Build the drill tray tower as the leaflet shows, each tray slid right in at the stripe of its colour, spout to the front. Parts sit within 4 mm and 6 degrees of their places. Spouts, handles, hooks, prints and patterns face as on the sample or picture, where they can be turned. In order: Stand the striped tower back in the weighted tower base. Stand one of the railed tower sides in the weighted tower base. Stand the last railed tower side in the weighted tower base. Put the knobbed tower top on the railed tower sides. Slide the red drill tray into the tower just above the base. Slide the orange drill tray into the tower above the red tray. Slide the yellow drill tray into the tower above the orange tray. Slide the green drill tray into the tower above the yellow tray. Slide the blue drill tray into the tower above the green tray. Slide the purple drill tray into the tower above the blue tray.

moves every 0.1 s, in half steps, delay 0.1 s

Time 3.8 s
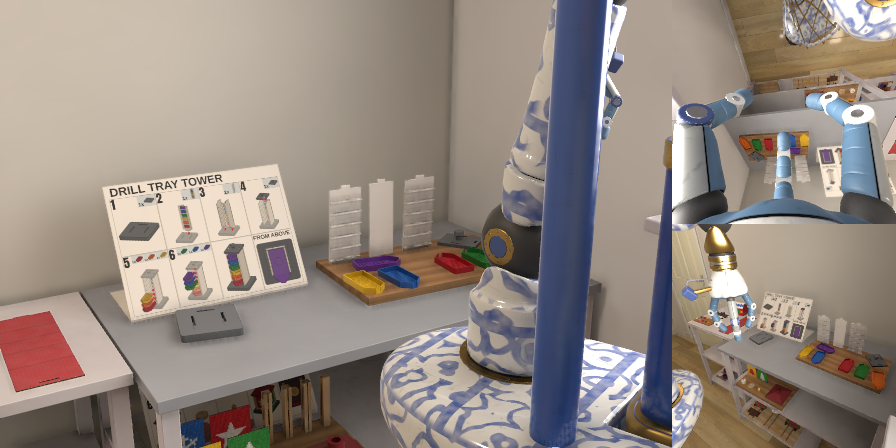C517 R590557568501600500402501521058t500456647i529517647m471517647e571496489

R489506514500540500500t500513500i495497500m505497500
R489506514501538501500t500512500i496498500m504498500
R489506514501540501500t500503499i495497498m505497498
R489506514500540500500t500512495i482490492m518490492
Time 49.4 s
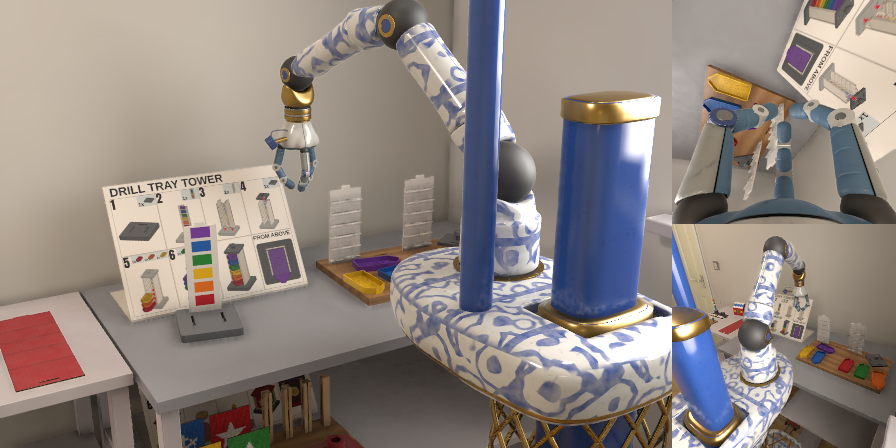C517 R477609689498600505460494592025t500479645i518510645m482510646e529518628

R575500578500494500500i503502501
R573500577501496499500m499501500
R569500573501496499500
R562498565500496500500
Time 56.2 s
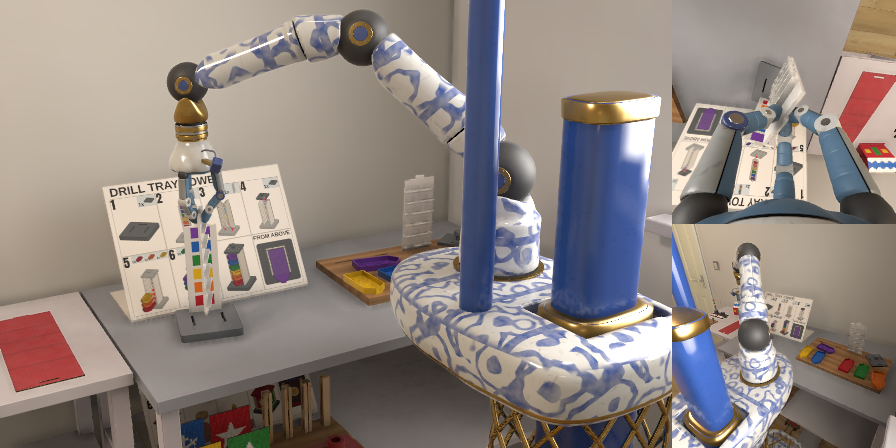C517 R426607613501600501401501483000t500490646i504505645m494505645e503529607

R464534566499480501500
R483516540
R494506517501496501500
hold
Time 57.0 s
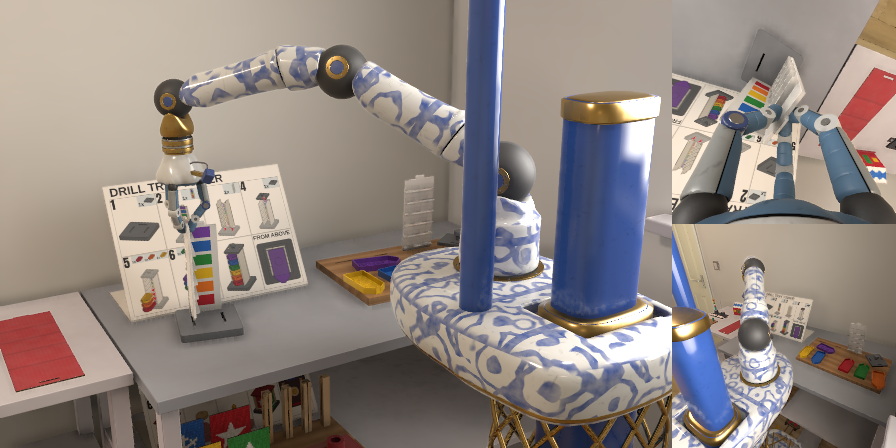C517 R420613623501600501404501471000t500490646i504505645m494505645e499537611

R500498500
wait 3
R500506508501500501500
R499512516
R497514514501498501500
R497510506
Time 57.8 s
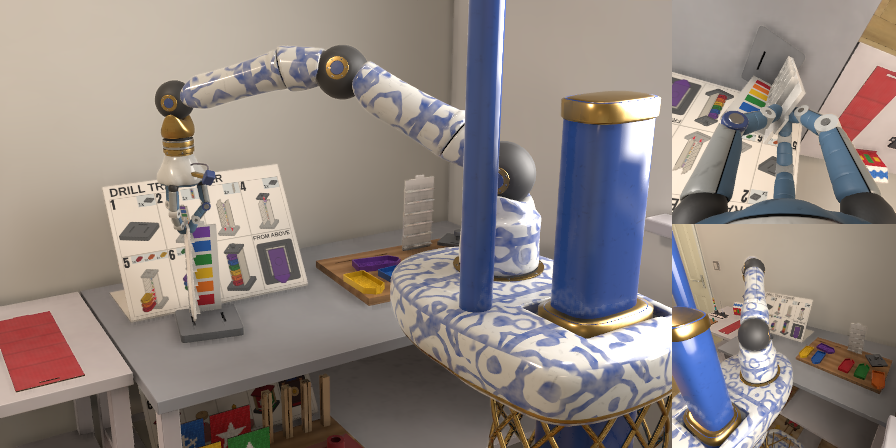C517 R419615625500600501404501471000t500490646i504505645m494505645e499538611

R500504500
hold
hold
R501502501
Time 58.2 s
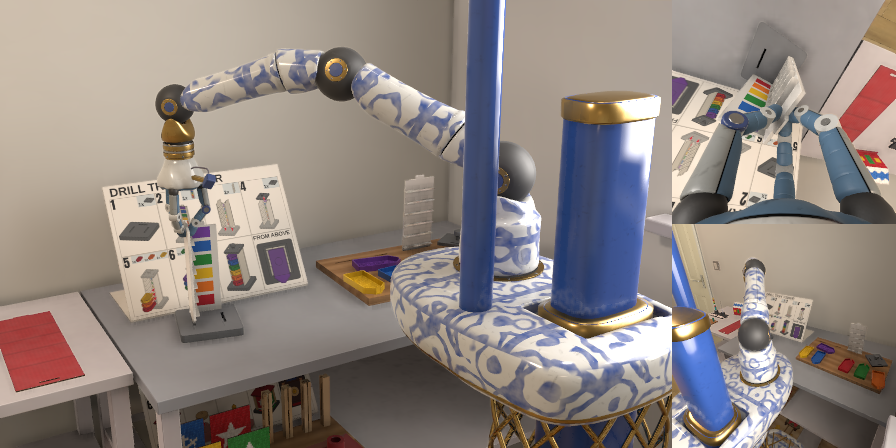C517 R419616626500600502405500470000t500490646i504505645m494505645e499539612

R500504503
R500508503
R500510503
R501508501
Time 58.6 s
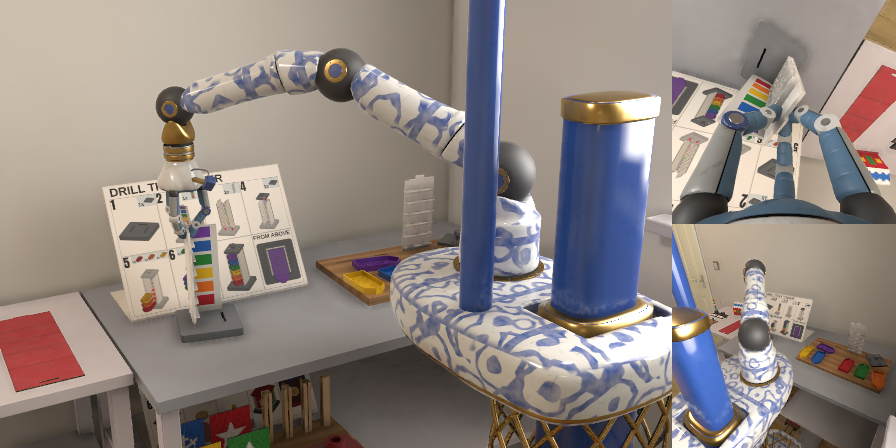C517 R419618626500600502405500470000t500490646i504505645m494505645e498539612

hold
Rm532480468
hold
R500502500
R500508500
R500514500
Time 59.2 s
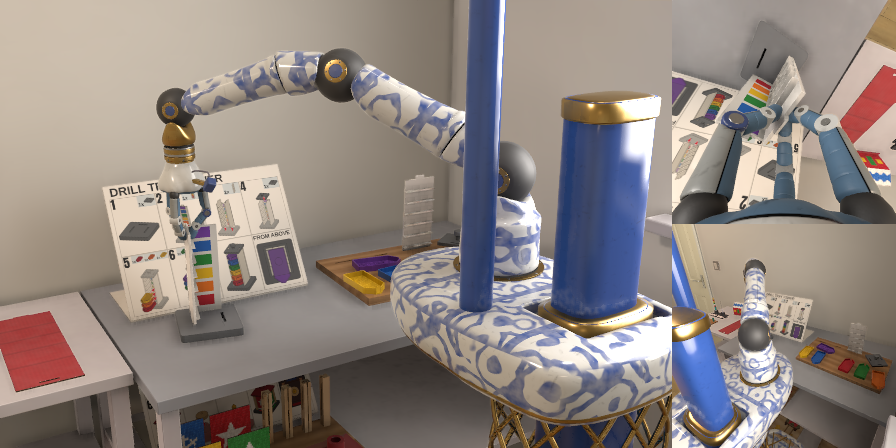C517 R419618626500600502405500470000t500490646i504505645m494505645e498539612

R500518500
R500522500
R500524500
R500526500
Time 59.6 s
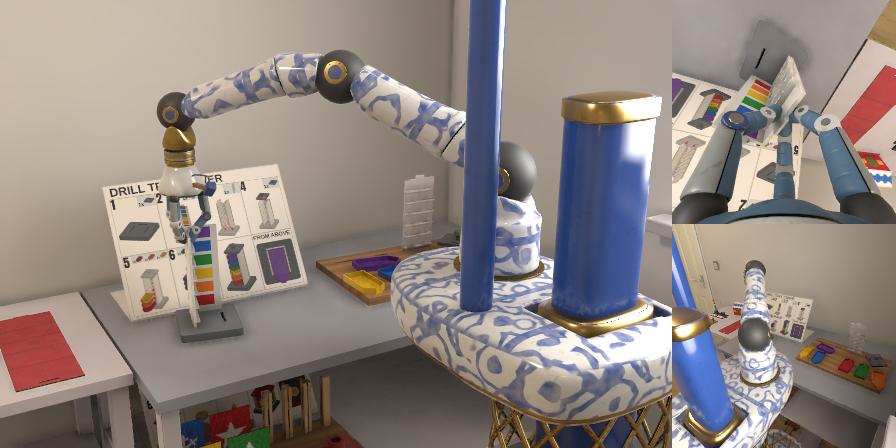C517 R419620626499600502405500470000t500490646i504505645m494505645e498540612

hold
Ri469480468
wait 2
R500512500t500516491i482488486m518489486
R500506500t500499500i499500500m501500500
R500502500i501500500m499500500
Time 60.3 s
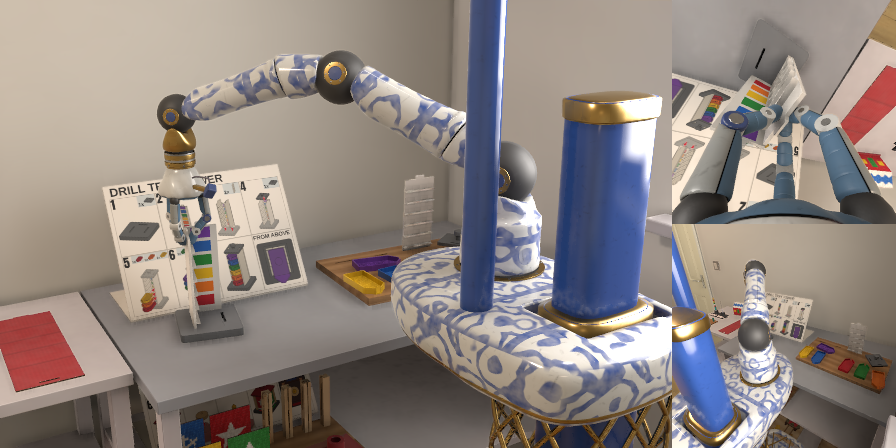C517 R419621626499600502405500470000t500490646i504505645m494505645e498540612

R501500499t500499500i501500500m499500500
R501498499t500499499i501500499m499500499
Rt500498499i501501499m499500499
Rt500491500i509504500m492504500
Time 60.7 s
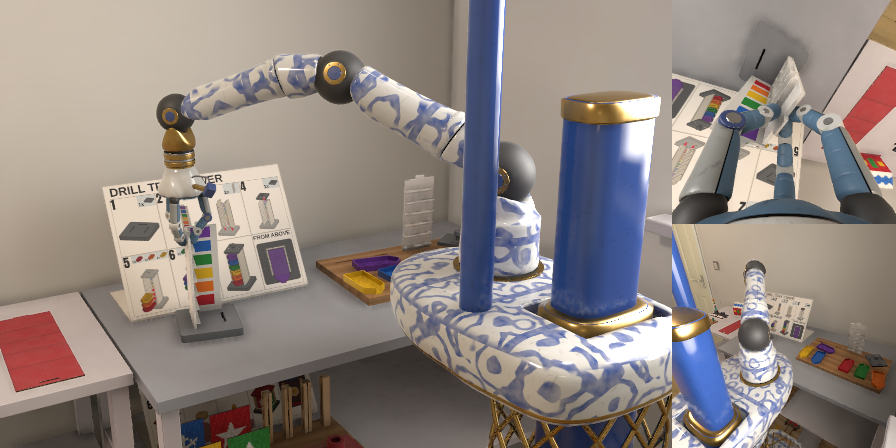C517 R419621626500600502405500470005t500487646i506507646m492506646e498540612

Rt500489501i511504501m491504501
Rt500493501m492504501
Rt500499500m495502501
R500496500t500499500i504502500m496502500
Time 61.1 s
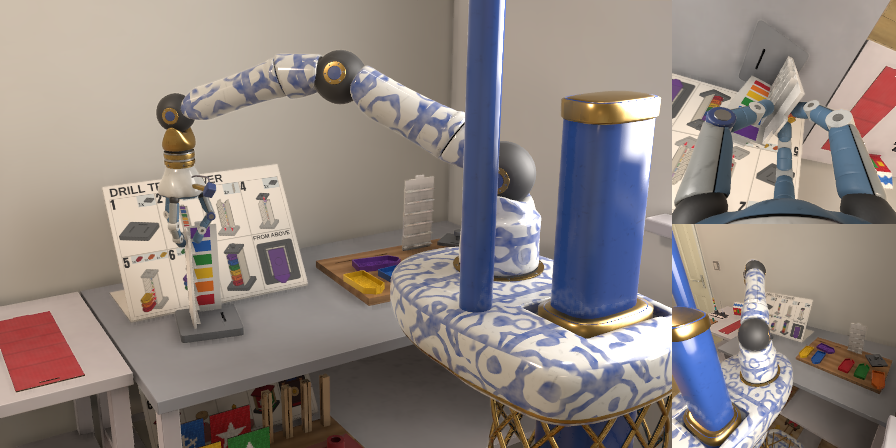C517 R419620626500600502405500470025t500477647i516510646m484510646e498540612

R500474500i504502500m496501500
R501448501i503501500
R507426510500502500500t500499500
R518420521501506499500
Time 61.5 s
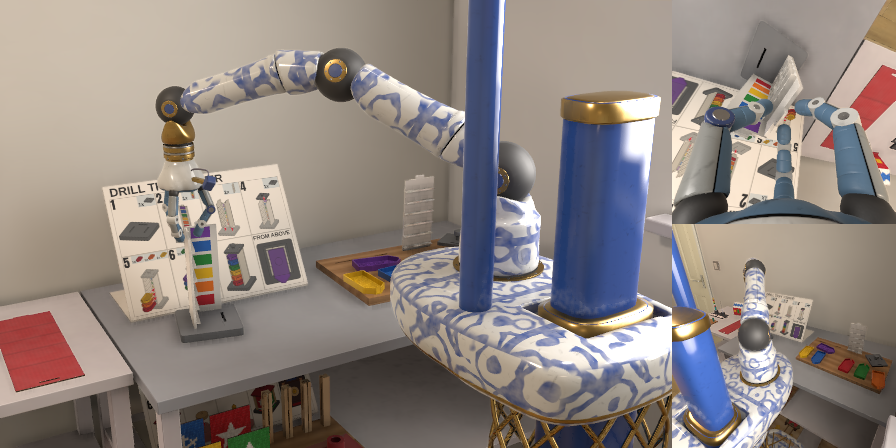C517 R419613626500600502405500470031t500477647i520512646m480511646e499537611

R544434544501512499500
R568454565503520497500
R582474577503526497500
R584488577503528497500
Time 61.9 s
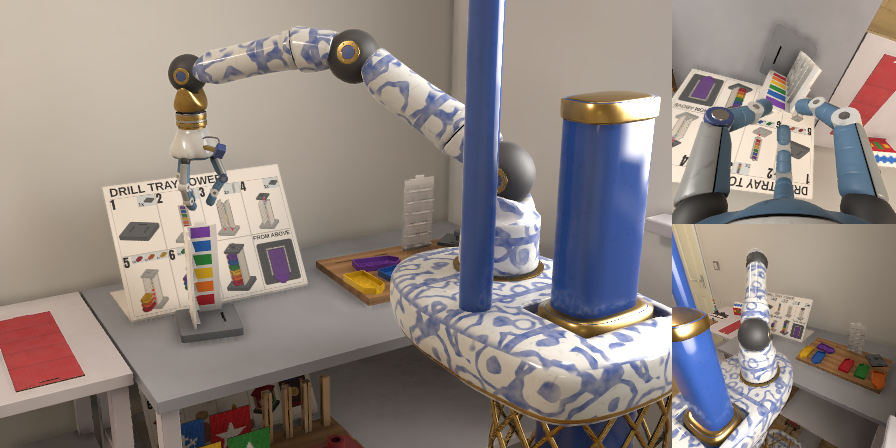C517 R429601637501600503402501481031t500476647i520512646m479512646e509527615

R586496575504528496500
R589500575503528494500
R589504575503528494500
R587506574504528496500
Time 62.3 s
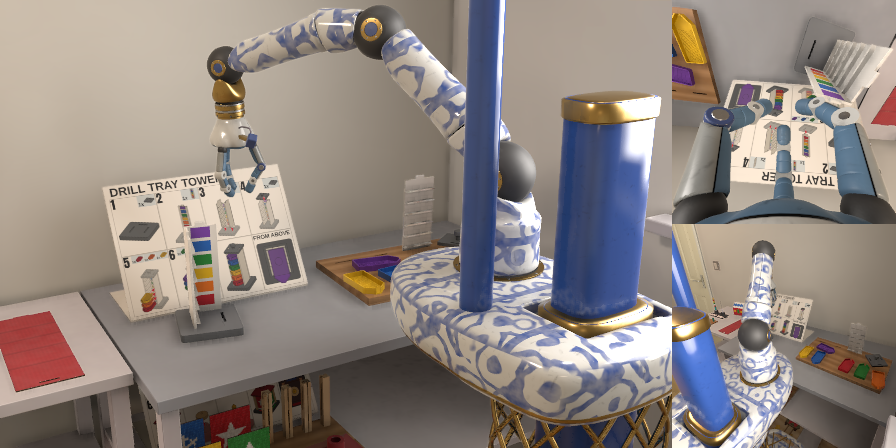C517 R445600651503600505400504498031t500476647i520512646m479512646e517520618

R587506574506528497500
R587506574506528497500
R586506575506528497500e539488520
R586506575506528497500
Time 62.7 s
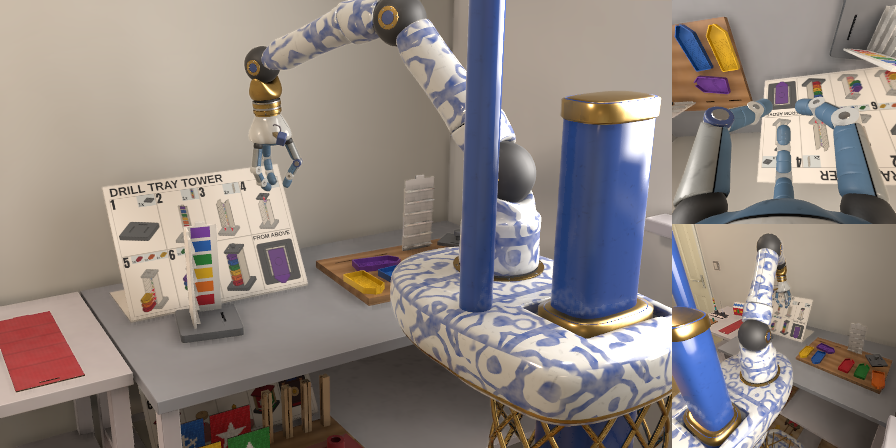C517 R464602666506600507402505519031t500476647i520512646m479512646e526515621

R587506577504528499500
R587506574504528499500
R587506574506528497500
R587506574506528497500
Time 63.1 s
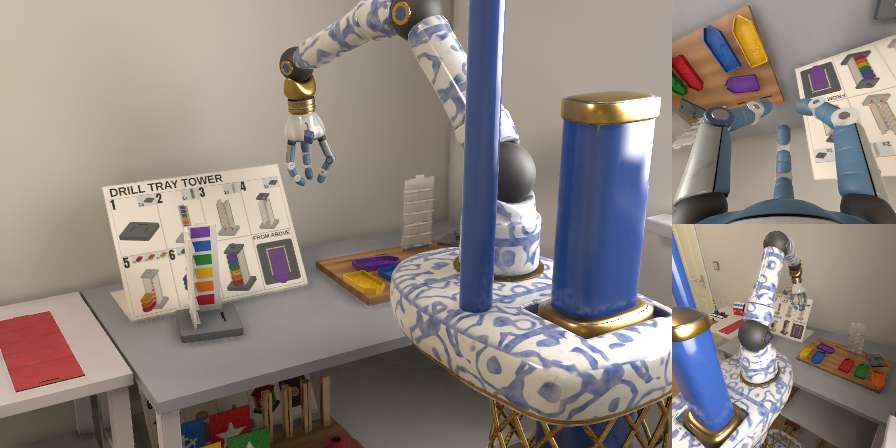C517 R484603684509599509409505541031t500476647i520512646m479512646e535514626

R589508575507530499500
R587508577507530499500
R587506574507528499500
R587506574507528499500
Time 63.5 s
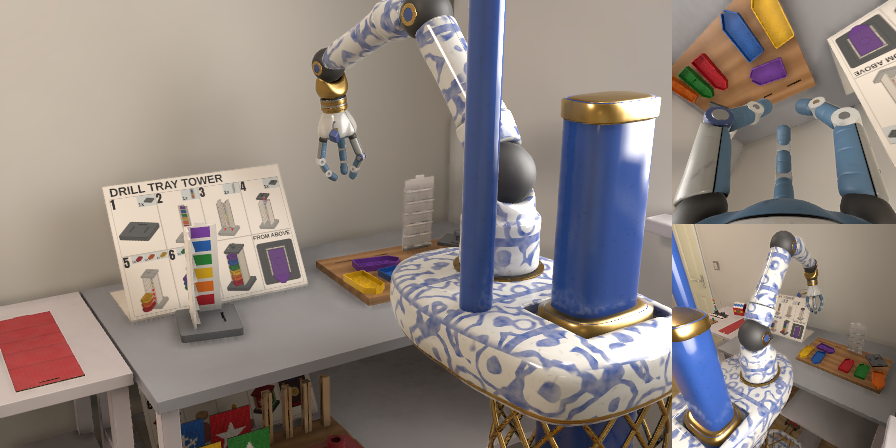C517 R503605700512599511420504559031t500476647i520512646m479512646e540515631

R586506575509528497500
R586506575509528497500
R586506575508526500500
R587506574508526500500
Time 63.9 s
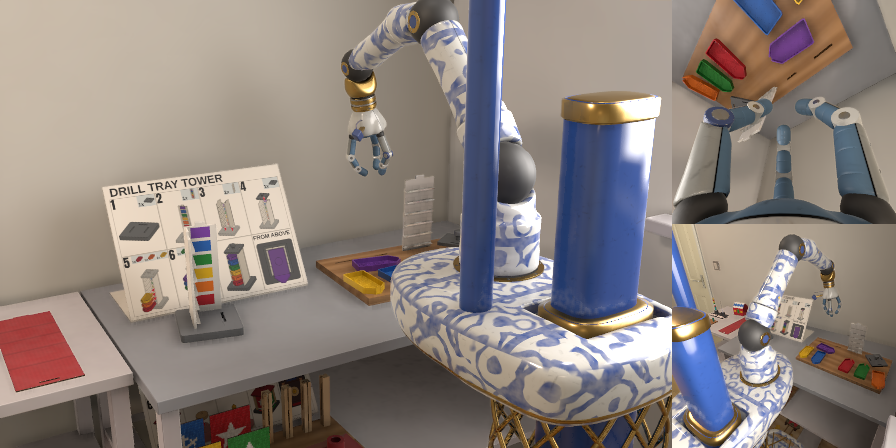C517 R521606716516598513433501575031t500476647i520512646m479512646e544519638

R587506574508528500500
R583506573508528500500
R575506564508524500500
R561504553508518500500
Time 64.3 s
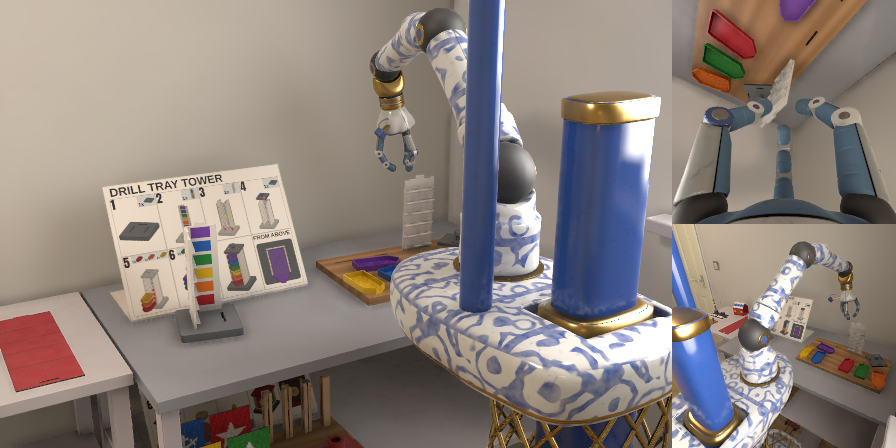C517 R539608731518597514449497586031t500476647i520512646m479512646e548526647

R535502530506510500500
R514502511
hold
hold
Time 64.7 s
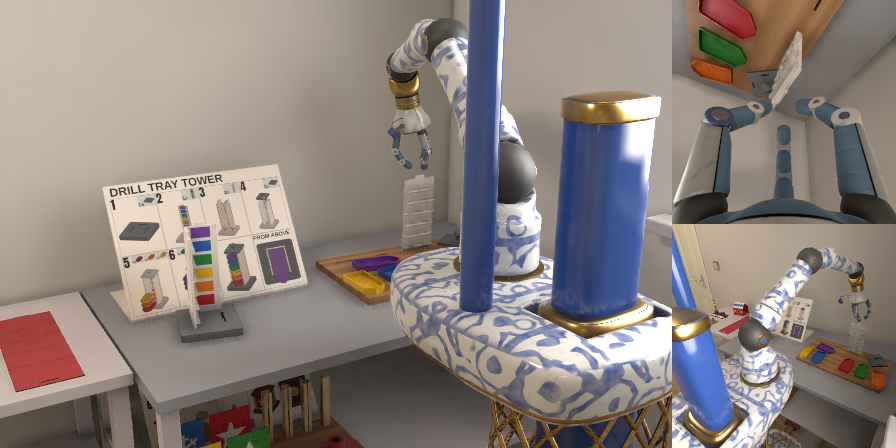C517 R545608737519597516455494589031t500476647i520512646m479512646e550528649

R499498499
hold
hold
R499500499
hold
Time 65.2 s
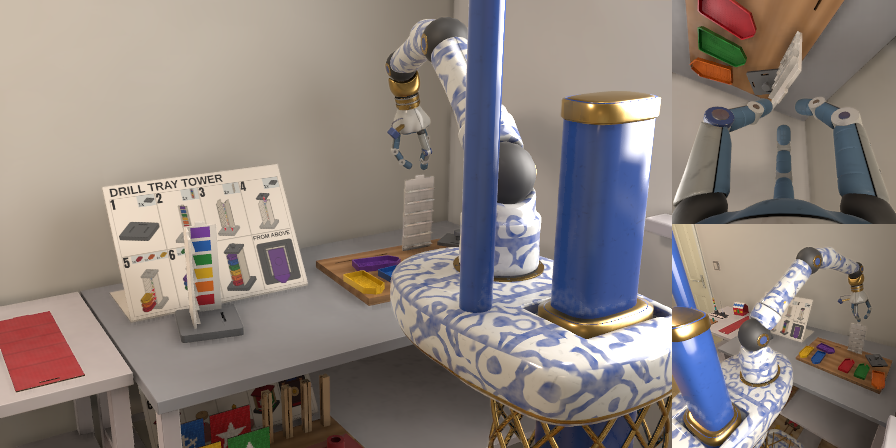C517 R545608737519597516455494589031t500476647i520512646m479512646e550528649

R499498499
hold
hold
R501516499
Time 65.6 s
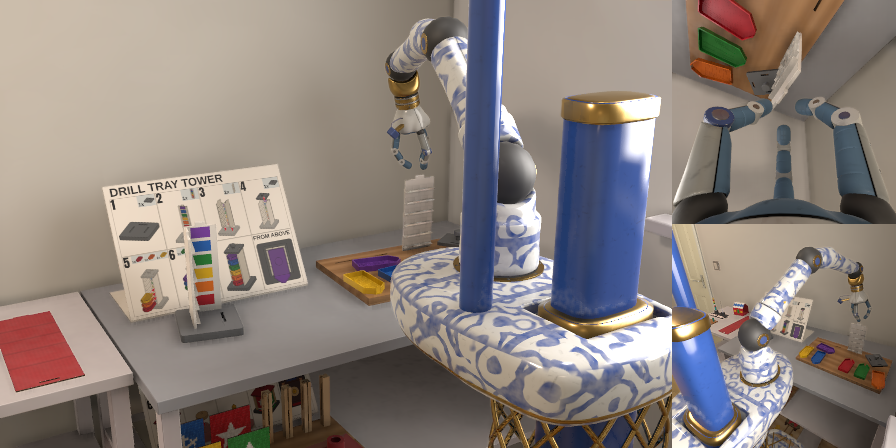C517 R545608736519597516455494589031t500476647i520512646m479512646e550528649

R503532497
R503538497
R500536500
R499534501
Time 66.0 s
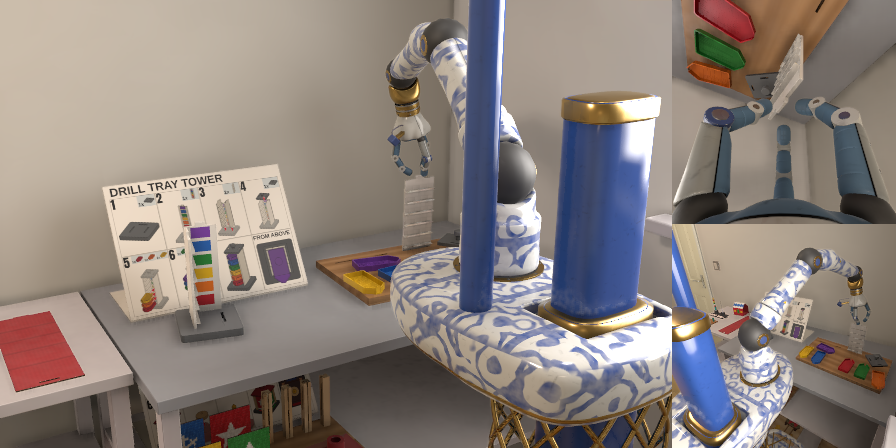C517 R545614736519597516455494589031t500476647i520512646m479512646e549529650

R499532501
R500518500
R500506500500502500500
hold
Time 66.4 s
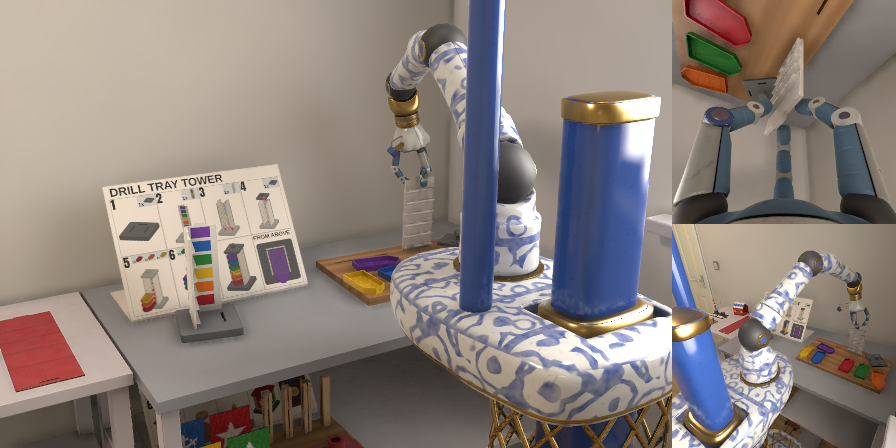C517 R545619736519597516455494589031t500476647i520512646m479512646e549531651

hold
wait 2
R503500500
hold
hold
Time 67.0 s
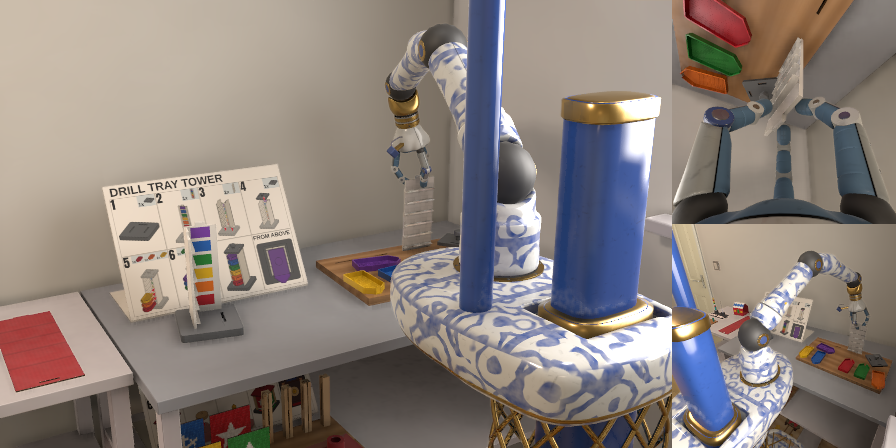C517 R545619736519597516456494589031t500476647i520512646m479512646e549531651

hold
Rt500503500i498499500m502499500
Rt500505500i496498500m504498500
Rt500505500
Rt500505500i496498500m504498500
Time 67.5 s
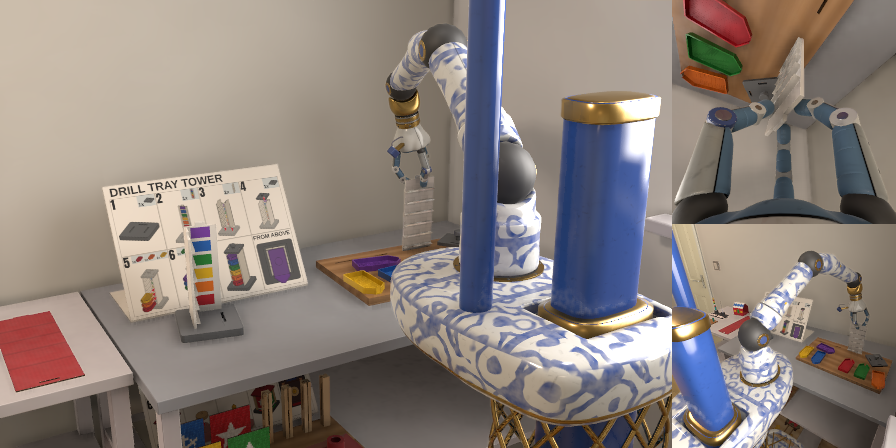C517 R545619736519597516456494589024t500480647i518510646m482510646e549531651

Rt500505500i496498500m504498500
Rt500505500i496497500m504498500
Rt500505500i496497500m504498500
Rt500505500i496497500m504498500
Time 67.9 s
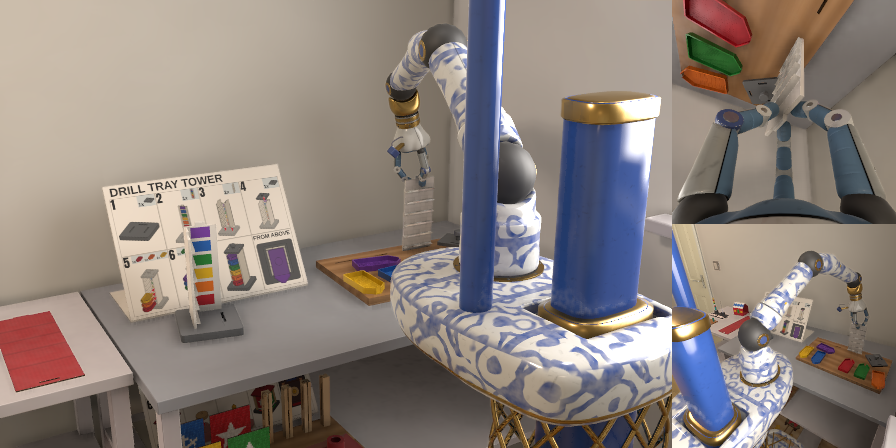C517 R545619736519597516456494589015t500486647i514508647m486508646e549531651

Rt500505500i496498500m504498500
Rt500501500i498499500m504498500
Rt500499500i500500499m504497500
Rm505496499
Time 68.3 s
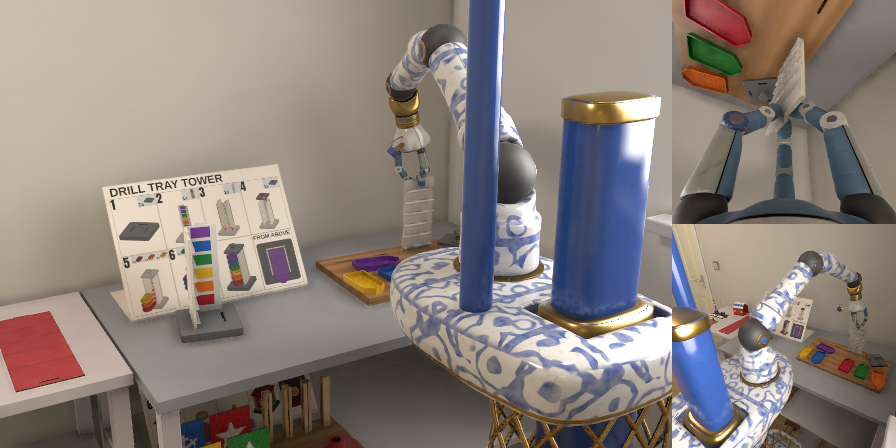C517 R545619736519597516456494589009t500488647i511507647m490507647e549531651

Rm505496499
Rm505496499
Rt500502499m502498499
Rt500514493i486492492m514491490
Rt500525485i473484480m527484477
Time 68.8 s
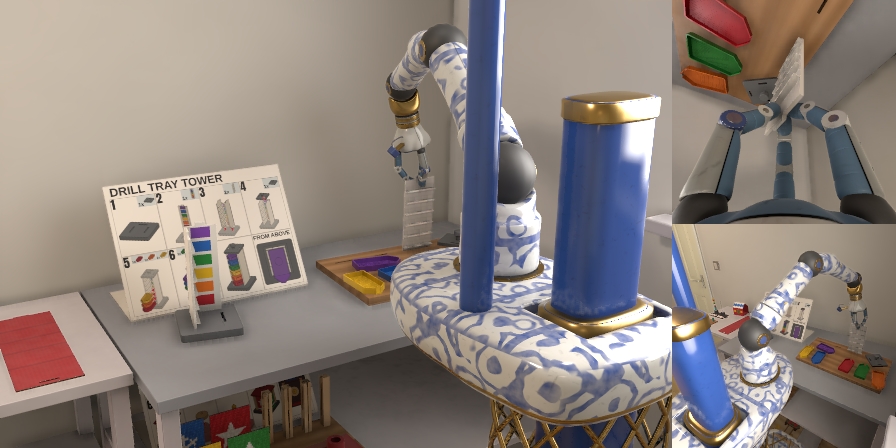C517 R545619736519597516456494589007t500487647i511507646m493505647e549531651

Rt500531478i468481470m533479465
Rt500529479i471482472m532479467
hold
Rt500528480i471482473m531479468
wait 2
R500476500
